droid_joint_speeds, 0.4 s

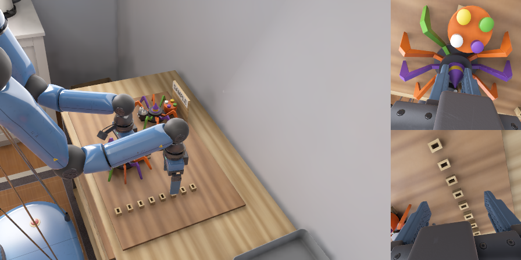R joints 9 17 91 0 -108 4, 532 -284 113, 0 0 -100, -22 -97 0, 94. L joints -38 17 83 0 -100 43, 444 -65 64, 0 0 -100, 8 -100 0, 25. Torso joints 700. Camera 117 -1018 1119, 40 62 -67, 88 -45 12

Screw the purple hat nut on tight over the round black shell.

[0.00, 0.00, 0.00, 0.00, 0.00, 0.00, 0.00, 0.00, 0.00, 0.00, -0.01, 0.00, -2.22, 0.85, 0.000]
